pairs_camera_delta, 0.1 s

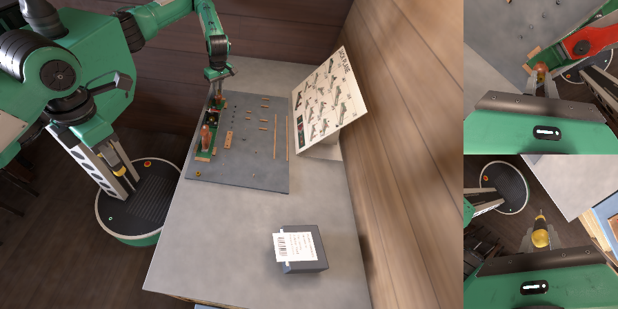R -263 1 457, -4 58 81, 78 53 -33, 28. L -62 -289 985, -4 59 81, -82 44 -36, 17. Base. Camera 716, 4 -59 -81

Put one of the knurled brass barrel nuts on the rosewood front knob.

R: position x=+0 y=+0 z=+0 rotation rx=+0.1 ry=+0.0 rz=+0.0 grip=-28 | L: position x=+0 y=+0 z=+0 rotation rx=+0.0 ry=+0.0 rz=+0.0 grip=+10 | base forward=+0 left=+0 turn_left=+0.0
